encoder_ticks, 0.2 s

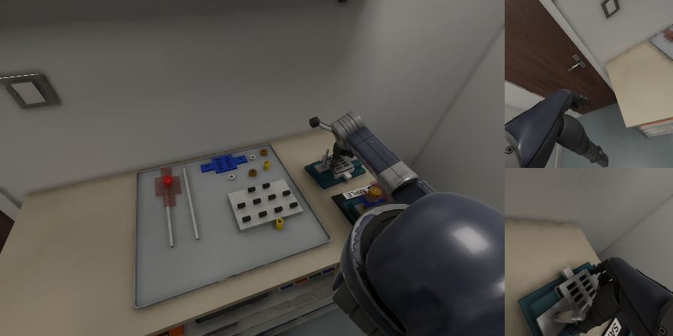R joints 85 64 -76 75 29 -75 60, 429 -642 58, 1 -1 -100, 32 -95 2, 70, tips 15 -12 123, 15 102 125, 6 43 67, -10 42 59, -22 41 53. L joints 94 89 -44 98 93 -99 4, 368 451 346, 0 0 -100, -100 0 0, 96, tips 15 12 123, 21 -106 124, 4 -106 125, -13 -107 122, -28 -104 102. Torso joints 600. Base. Head -34 44. Camera 100 -47 606, 59 -41 -70, -57 -83 0
3019,2775,1183,2906,2381,1198,2728,70,15,-12,123,15,102,125,6,43,67,-10,42,59,-22,41,53,3115,3057,1553,3160,3101,918,2097,96,15,12,123,21,-106,124,4,-106,125,-13,-107,122,-28,-104,102,600,0,0,2048,1657,2549

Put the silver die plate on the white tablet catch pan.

3017,2805,1212,2925,2404,1156,2713,71,15,-13,123,15,106,123,6,43,73,-10,41,64,-21,39,58,3115,3057,1553,3161,3101,917,2097,96,15,12,123,21,-106,124,4,-106,125,-13,-107,122,-28,-104,102,600,0,0,2048,1657,2548
